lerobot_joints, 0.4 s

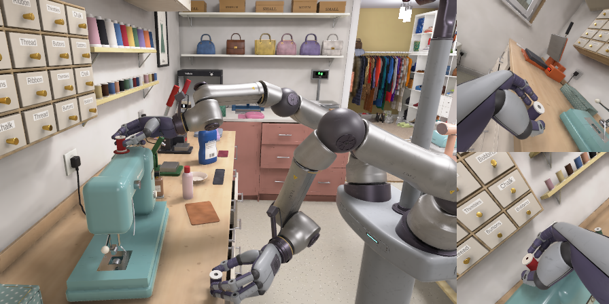R joints -16 62 35 108 -25 -47, 853 -39 1071, 77 55 -34, 58 -81 0, 37, tips 17 25 137, 25 79 138, 6 79 138, -11 31 88. L joints -9 60 112 43 -81 56, 621 249 821, 95 -12 -30, -13 -99 -1, 43, tips 17 -22 137, 25 -81 138, 6 -81 138, -11 -30 88. Camera 688 825 1302, -14 -94 -30, -99 14 1
{"right_j1.pos": -15.8, "right_j2.pos": 61.8, "right_j3.pos": 34.7, "right_j4.pos": 108.5, "right_j5.pos": -25.0, "right_j6.pos": -47.4, "right_grip.pos": 35, "right_thumb_x.pos": 16.8, "right_thumb_y.pos": 25.0, "right_thumb_z.pos": 136.8, "right_index_x.pos": 24.9, "right_index_y.pos": 78.6, "right_index_z.pos": 138.1, "right_middle_x.pos": 5.5, "right_middle_y.pos": 78.9, "right_middle_z.pos": 138.0, "right_ring_x.pos": -10.9, "right_ring_y.pos": 30.9, "right_ring_z.pos": 88.1, "left_j1.pos": -8.9, "left_j2.pos": 59.5, "left_j3.pos": 112.4, "left_j4.pos": 43.1, "left_j5.pos": -81.1, "left_j6.pos": 56.2, "left_grip.pos": 41, "left_thumb_x.pos": 16.5, "left_thumb_y.pos": -21.6, "left_thumb_z.pos": 136.7, "left_index_x.pos": 25.1, "left_index_y.pos": -80.8, "left_index_z.pos": 138.0, "left_middle_x.pos": 5.5, "left_middle_y.pos": -81.3, "left_middle_z.pos": 137.8, "left_ring_x.pos": -10.8, "left_ring_y.pos": -30.2, "left_ring_z.pos": 88.3}

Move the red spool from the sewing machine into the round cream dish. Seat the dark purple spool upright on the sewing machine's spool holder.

{"right_j1.pos": -15.7, "right_j2.pos": 61.8, "right_j3.pos": 34.5, "right_j4.pos": 108.9, "right_j5.pos": -24.8, "right_j6.pos": -47.8, "right_grip.pos": 23, "right_thumb_x.pos": 16.8, "right_thumb_y.pos": 33.8, "right_thumb_z.pos": 137.0, "right_index_x.pos": 24.4, "right_index_y.pos": 71.9, "right_index_z.pos": 137.6, "right_middle_x.pos": 5.5, "right_middle_y.pos": 72.1, "right_middle_z.pos": 137.6, "right_ring_x.pos": -10.9, "right_ring_y.pos": 30.1, "right_ring_z.pos": 86.8, "left_j1.pos": -8.9, "left_j2.pos": 59.5, "left_j3.pos": 112.4, "left_j4.pos": 43.1, "left_j5.pos": -81.1, "left_j6.pos": 56.2, "left_grip.pos": 9, "left_thumb_x.pos": 16.6, "left_thumb_y.pos": -35.9, "left_thumb_z.pos": 136.8, "left_index_x.pos": 24.0, "left_index_y.pos": -67.4, "left_index_z.pos": 138.0, "left_middle_x.pos": 5.5, "left_middle_y.pos": -67.5, "left_middle_z.pos": 137.8, "left_ring_x.pos": -10.9, "left_ring_y.pos": -30.3, "left_ring_z.pos": 88.7}
